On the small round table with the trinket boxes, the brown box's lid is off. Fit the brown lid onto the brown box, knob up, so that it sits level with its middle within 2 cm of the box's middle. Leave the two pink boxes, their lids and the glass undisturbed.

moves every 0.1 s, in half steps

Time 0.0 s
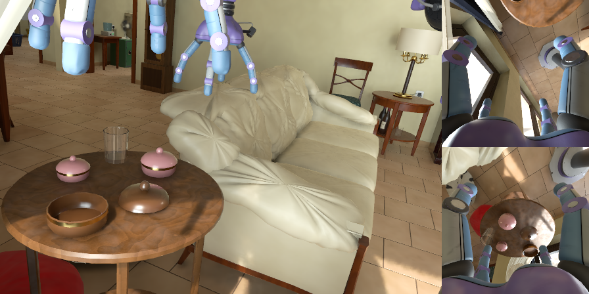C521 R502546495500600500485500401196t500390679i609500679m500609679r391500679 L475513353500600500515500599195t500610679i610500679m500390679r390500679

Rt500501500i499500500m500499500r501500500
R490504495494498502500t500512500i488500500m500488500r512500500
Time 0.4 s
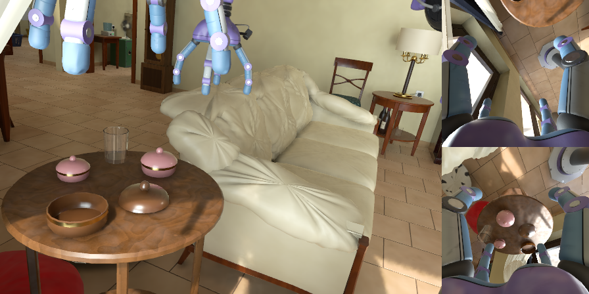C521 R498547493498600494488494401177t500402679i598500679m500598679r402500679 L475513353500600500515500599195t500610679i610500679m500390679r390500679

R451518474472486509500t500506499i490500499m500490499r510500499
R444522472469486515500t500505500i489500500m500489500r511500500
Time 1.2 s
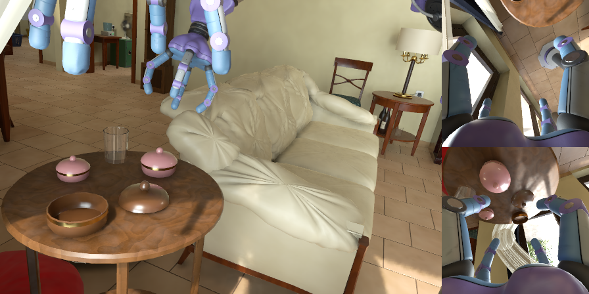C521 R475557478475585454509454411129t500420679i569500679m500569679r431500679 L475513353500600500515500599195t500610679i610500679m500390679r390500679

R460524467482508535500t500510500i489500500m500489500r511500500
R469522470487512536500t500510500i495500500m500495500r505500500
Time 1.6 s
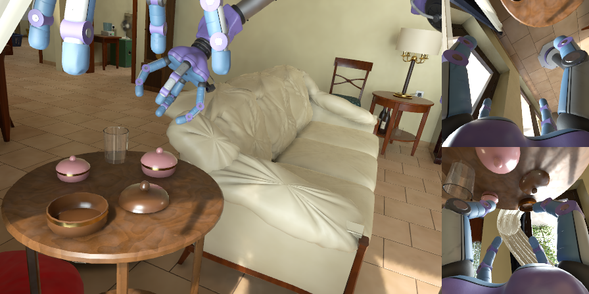C521 R468561472451572451513450414108t500434679i562500679m500562679r438500679 L475513353500600500515500599195t500610679i610500679m500390679r390500679

R498512475498524532500t500506499i488500498m500488498r512500498
R502504474498522532500t500504500i499500500m500499500r501500500
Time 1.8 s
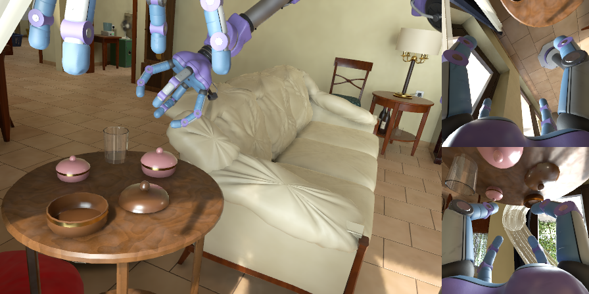C521 R467561469439566455511451413098t500439678i556500678m500556678r444500678 L475513353500600500515500599195t500610679i610500679m500390679r390500679

R508502480501520527500t500508499i490500498m500490498r510500498
R513502487501518523500t500502501i504500501m500504501r496500501
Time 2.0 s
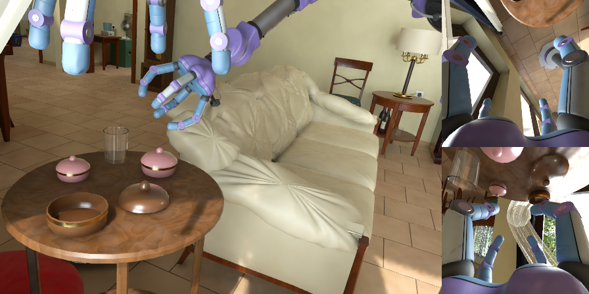C521 R467561468431560460510453412091t500443678i554500678m500554678r446500678 L475513353500600500515500599195t500610679i610500679m500390679r390500679

R520500489499520523500i504500501m500504501r496500501
R527498491497522528500
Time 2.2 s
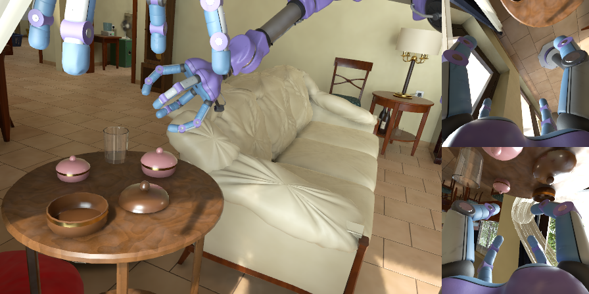C521 R469561467423554465507454412097t500441679i558500679m500558679r442500679 L475513353500600500515500599195t500610679i610500679m500390679r390500679

R529498492493522530500
R528498495489520529500t500499500
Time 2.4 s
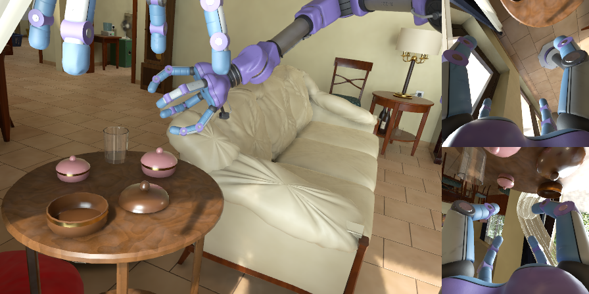C521 R472561467416545470505452412099t500441679i559500679m500559679r441500679 L475513353500600500515500599195t500610679i610500679m500390679r390500679

R526500496485518526500
R525500498483518525500
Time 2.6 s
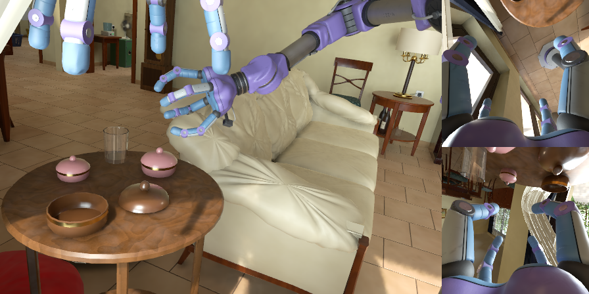C521 R474560466410535474504448415100t500440679i559500679m500559679r441500679 L475513353500600500515500599195t500610679i610500679m500390679r390500679

R525498498484522520500
R524498496482526515500
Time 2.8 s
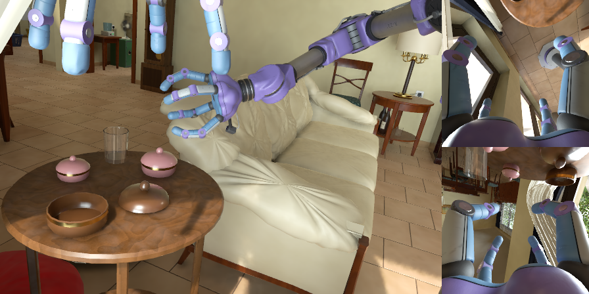C521 R477560467406528480500443418100t500440679i559500679m500559679r441500679 L475513353500600500515500599195t500610679i610500679m500390679r390500679

R519498494483526506500
R513500489485524494500
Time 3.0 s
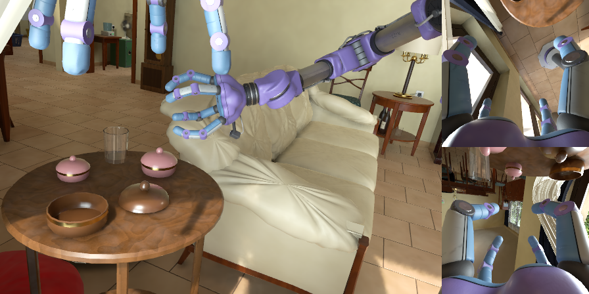C521 R479559466404526487493438422100t500440679i559500679m500559679r441500679 L475513353500600500515500599195t500610679i610500679m500390679r390500679

R507502483491520484500
R501504478498512475500
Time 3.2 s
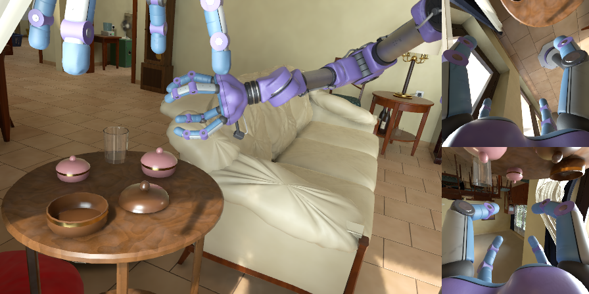C521 R479560464406533493484437424100t500440679i559500679m500559679r441500679 L475513353500600500515500599195t500610679i610500679m500390679r390500679

R496508474502504468500
R491512473505498465500
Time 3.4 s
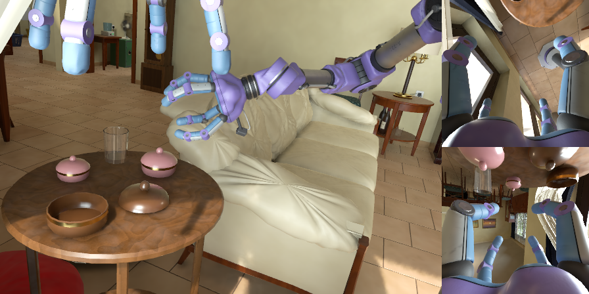C521 R479561462410544494476440424100t500440679i559500679m500559679r441500679 L475513353500600500515500599195t500610679i610500679m500390679r390500679

R489518472505494465500
R484524472507490464500
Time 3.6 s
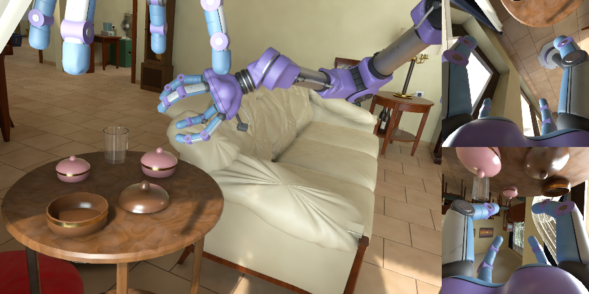C521 R478564459417555493470445422100t500440679i559500679m500559679r441500679 L475513353500600500515500599195t500610679i610500679m500390679r390500679

R482528472507486464500
R482532472508484466500
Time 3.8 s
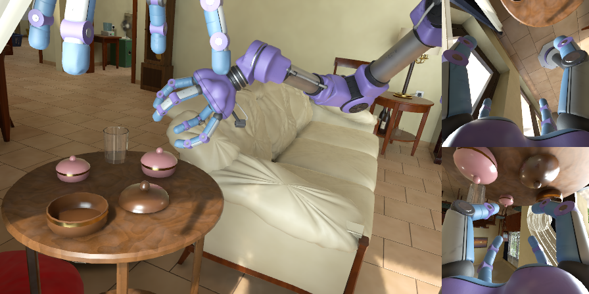C521 R476567456425565490468452418100t500440679i559500679m500559679r441500679 L475513353500600500515500599195t500610679i610500679m500390679r390500679

R482536472508484466500
R480538471508484466500
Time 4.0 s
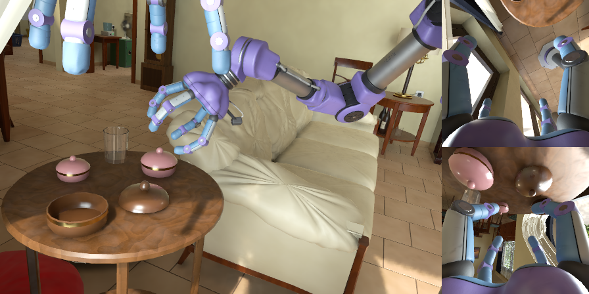C521 R475572453434574488468458415100t500440679i559500679m500559679r441500679 L475513353500600500515500599195t500610679i610500679m500390679r390500679

R478538472510484465500
R479538473510484467500
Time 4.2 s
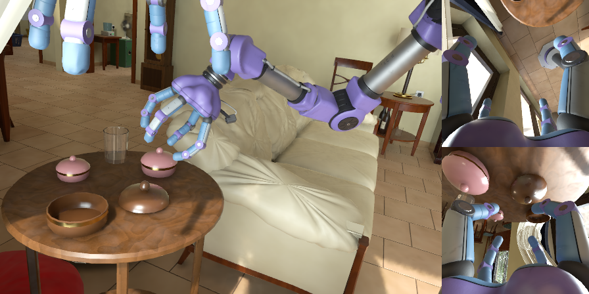C521 R473576450445582487469465412100t500440679i559500679m500559679r441500679 L475513353500600500515500599195t500610679i610500679m500390679r390500679

R479538473510484467500
R479538473510484467500
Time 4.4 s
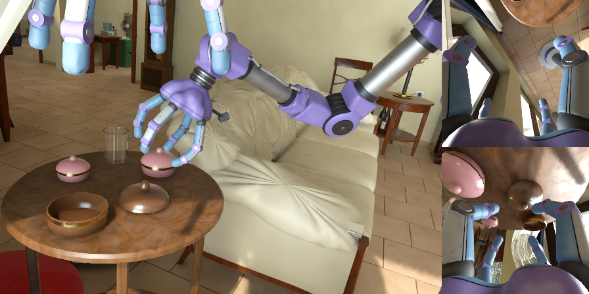C521 R471580447456589487471472409100t500440679i559500679m500559679r441500679 L475513353500600500515500599195t500610679i610500679m500390679r390500679

R480538473510484467500
R484536476510486467500
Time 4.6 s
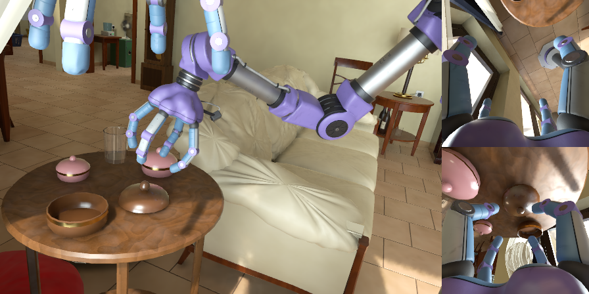C521 R469585445468594487473478406100t500440679i559500679m500559679r441500679 L475513353500600500515500599195t500610679i610500679m500390679r390500679

R485532480509486470500
R488524483508486474500
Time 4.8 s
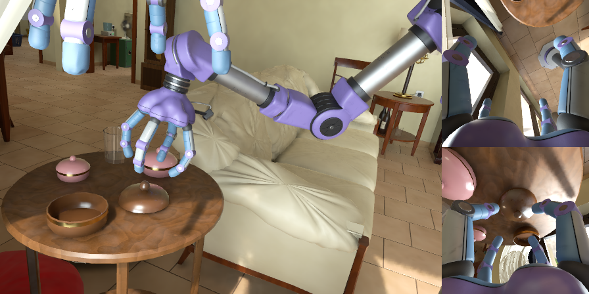C521 R468588443479597489476484404100t500440679i559500679m500559679r441500679 L475513353500600500515500599195t500610679i610500679m500390679r390500679

R492516490506490481500
R496508495505496490500
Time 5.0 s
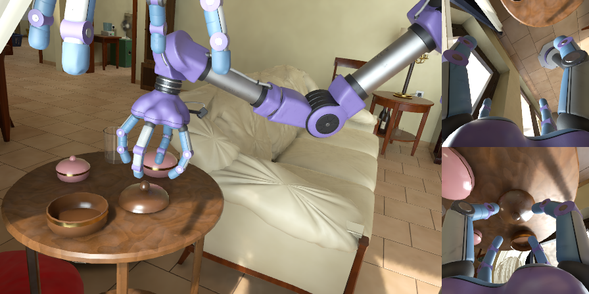C521 R468589442485598490479487403100t500440679i559500679m500559679r441500679 L475513353500600500515500599195t500610679i610500679m500390679r390500679

hold
hold
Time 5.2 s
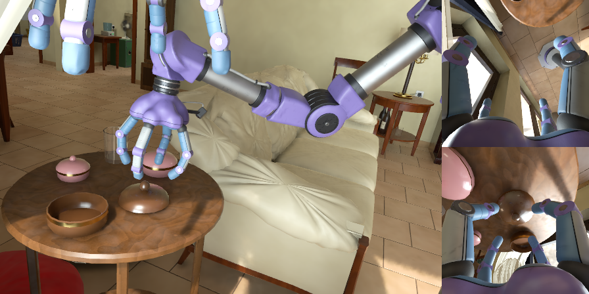C521 R467590442486599491479488403100t500440679i559500679m500559679r441500679 L475513353500600500515500599195t500610679i610500679m500390679r390500679

R500506500t500504500i496500500m500496500r504500500
R499514498t500513500i488500500m500488500r512500500
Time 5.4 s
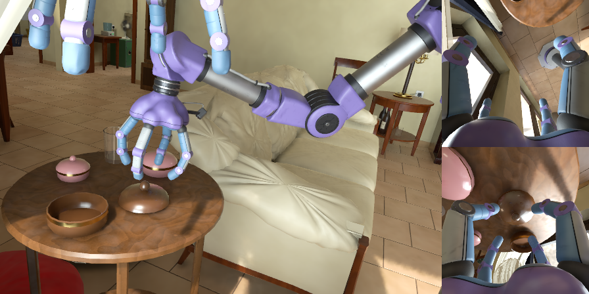C521 R467590441486599491479488403095t500443679i557500679m500557679r443500679 L475513353500600500515500599195t500610679i610500679m500390679r390500679

R499522496i488500500m500488500r512500500
R497526497t500513500i488500500m500488500r512500500
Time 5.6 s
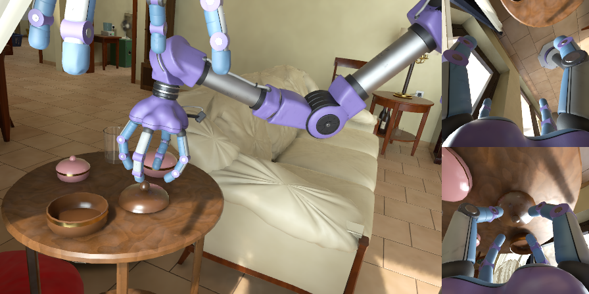C521 R467593441486599491479488403077t500452679i549500679m500549679r451500679 L475513353500600500515500599195t500610679i610500679m500390679r390500679

R496532495t500513500i488500500m500488500r512500500
R494536496t500513500i488500500m500488500r512500500
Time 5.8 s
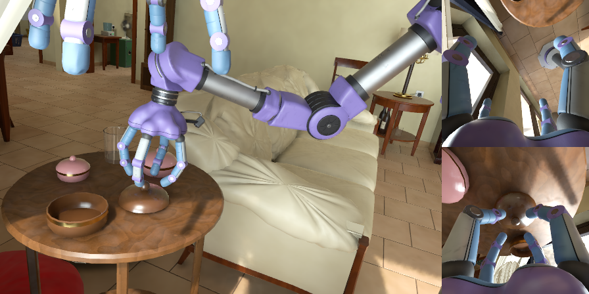C521 R467597441486599491479488403062t500461679i542500679m500542679r458500679 L475513353500600500515500599195t500610679i610500679m500390679r390500679

R496534495t500513500i487500500m500487500r513500500
R497528497t500513500i487500500m500487500r513500500
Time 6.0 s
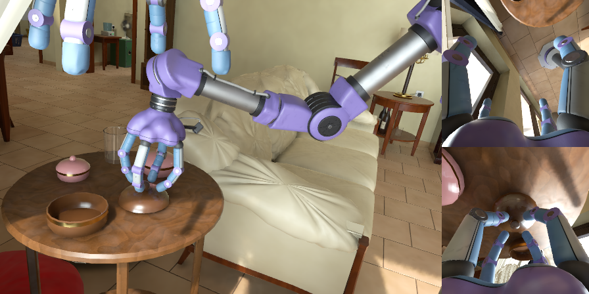C521 R466600440486599491479488403046t500469679i534500679m500534679r466500679 L475513353500600500515500599195t500610679i610500679m500390679r390500679

R497520499t500513500i487500500m500487500r513500500
R497514499t500513499i487500499m500487499r513500499
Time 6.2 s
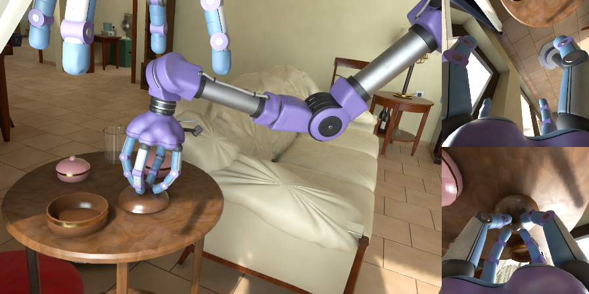C521 R466601440486599491479488403030t500477679i527500679m500527680r473500680 L476513353500600500515500599195t500610679i610500679m500390679r390500679

R499512498t500506499i487500499m500486499r514500499
Rt500506499i494500499m500494499r506500499
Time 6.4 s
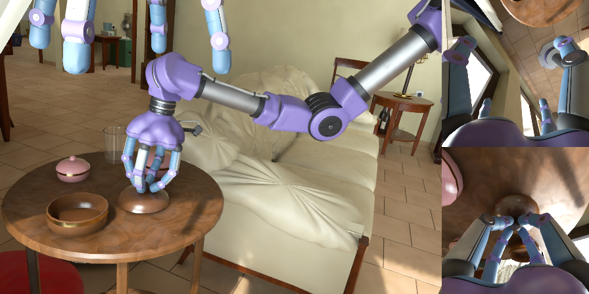C521 R466601440486599491479488403022t500481679i520500679m500522680r479500680 L476513353500600500515500599195t500610679i610500679m500390679r390500679

R499514498t500501500i495500500m500500499r500500499
Rt500505498i495500497m500492496r509501496
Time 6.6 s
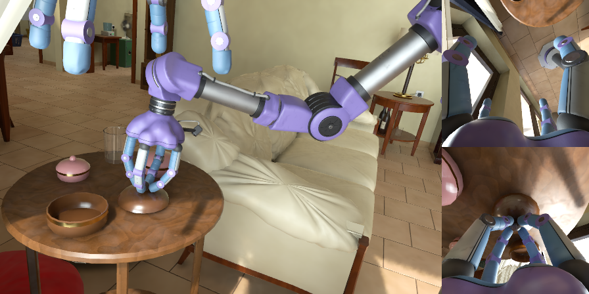C521 R466601440486599491479488403022t500481679i520500679m500523680r478500680 L476513353500600500515500599195t500610679i610500679m500390679r390500679

Rt500511493i484500491m500479489r520500489
Rt500518489i474500484m500470483r529500483
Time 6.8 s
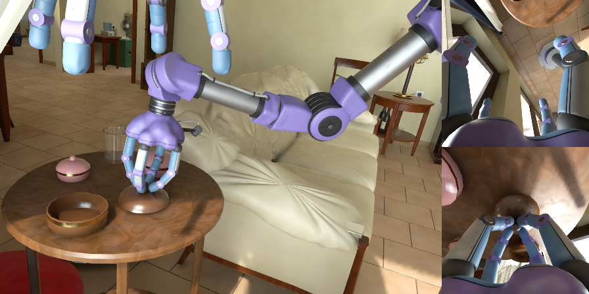C521 R466601440486599491479489403019t500482678i518500678m501521679r480499679 L476513353500600500515500599195t500610679i610500679m500390679r390500679

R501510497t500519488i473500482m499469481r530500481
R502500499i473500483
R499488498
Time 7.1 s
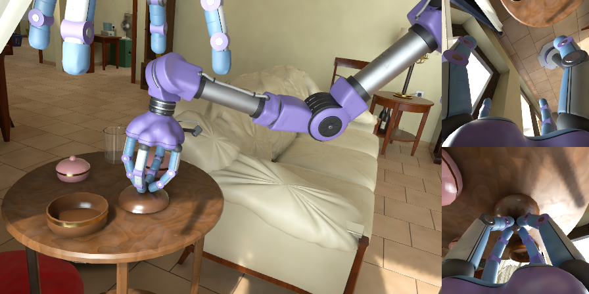C521 R466601440486599491479488403019t500482678i518500678m501520679r480499679 L475513353500600500515500599195t500610679i610500679m500390679r390500679

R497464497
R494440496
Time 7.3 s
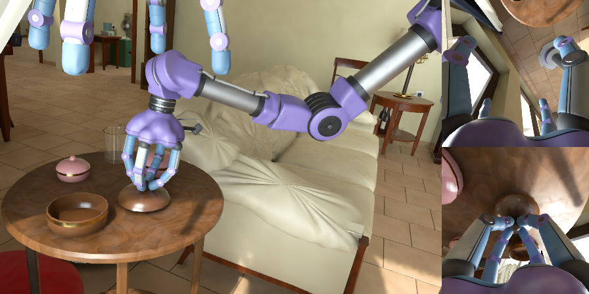C521 R466598440486599491478488403019t500482678i518500678m501520679r480499679 L475513353500600500515500599195t500610679i610500679m500390679r390500679

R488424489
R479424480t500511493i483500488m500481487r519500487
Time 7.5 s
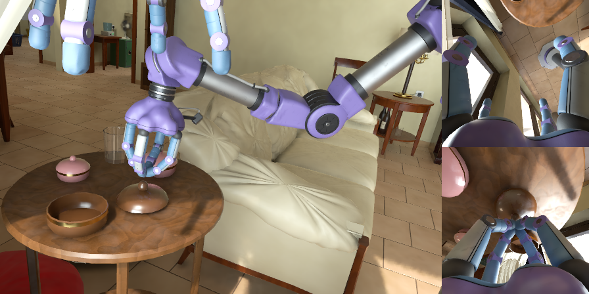C521 R465591439485598491478488403001t500489674i509500673m500510674r490499674 L475513353500600500515500599195t500610679i610500679m500390679r390500679

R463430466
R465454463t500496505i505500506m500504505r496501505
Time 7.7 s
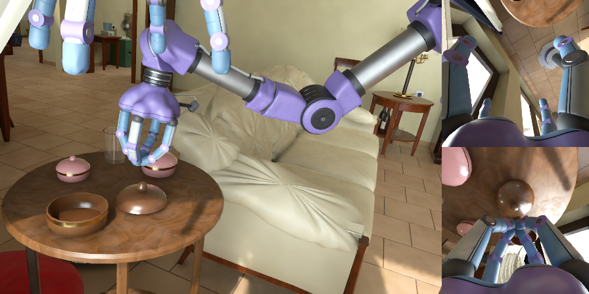C521 R461583436485598491478488403001t500489674i509500673m500510674r490499674 L475513353500600500515500599195t500610679i610500679m500390679r390500679

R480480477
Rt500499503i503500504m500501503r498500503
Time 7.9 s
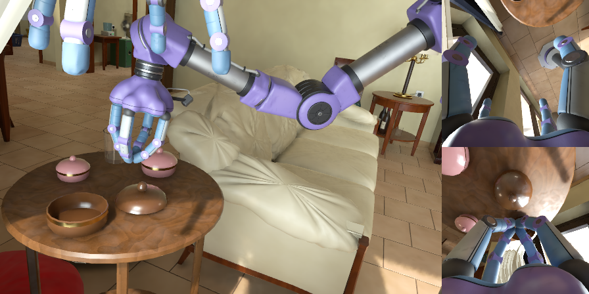C521 R459580433486599491478488403008t500486678i513500678m500514678r487500678 L475513353500600500515500599195t500610679i610500679m500390679r390500679

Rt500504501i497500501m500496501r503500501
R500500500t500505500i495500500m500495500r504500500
